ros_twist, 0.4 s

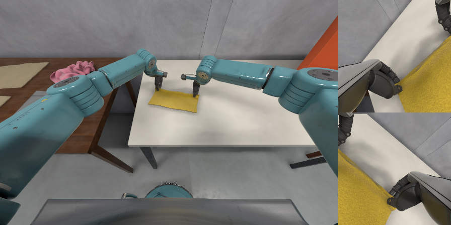R 633 -146 29, -17 4 -98, 96 -23 -17, 7, tips 16 36 124, 21 59 126, 4 59 125. L 685 66 29, -17 4 -99, -96 24 17, 8, tips 16 -37 124, 21 -59 125, 4 -59 125. Base. Head 0 54. Camera 174 0 492, 58 0 -81, 0 -100 0

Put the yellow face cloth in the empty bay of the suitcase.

right_twist: {linear: {x: 0.010, y: -0.004, z: 0.000}, angular: {x: 0.00, y: 0.00, z: 0.00}}
right_gripper: {position: 0.023}
right_thumb: {thumb_x: 0.000, thumb_y: -0.008, thumb_z: 0.001}
right_index: {index_x: 0.000, index_y: 0.010, index_z: 0.000}
right_middle: {middle_x: -0.001, middle_y: 0.010, middle_z: 0.002}
left_twist: {linear: {x: 0.012, y: -0.003, z: 0.002}, angular: {x: 0.00, y: 0.00, z: 0.00}}
left_gripper: {position: 0.024}
left_thumb: {thumb_x: 0.000, thumb_y: 0.010, thumb_z: 0.002}
left_index: {index_x: 0.001, index_y: -0.013, index_z: 0.001}
left_middle: {middle_x: 0.000, middle_y: -0.010, middle_z: 0.000}
cmd_vel: {linear: {x: 0.000, y: 0.000}, angular: {z: 0.000}}
head: {pan: 0.00, tilt: 0.00}
